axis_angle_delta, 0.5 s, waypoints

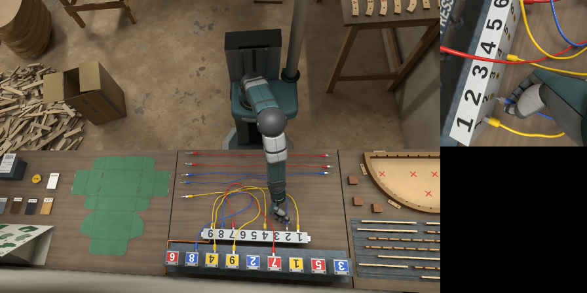R 594 145 31, 58 62 -52, -1 -64 -77, 4, tips 15 32 124, 16 59 126, 6 43 74. Base. Camera 755 30 1388, -37 -14 -92, -5 99 -14

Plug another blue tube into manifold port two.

position: 0.1 -0.1 0.5; gripper: 0.1; thumb: 0.3 2.9 -1.2; index: 0.5 -2.6 -1.3; middle: 0.0 0.0 -0.6
base: 0.0 0.0 0.0
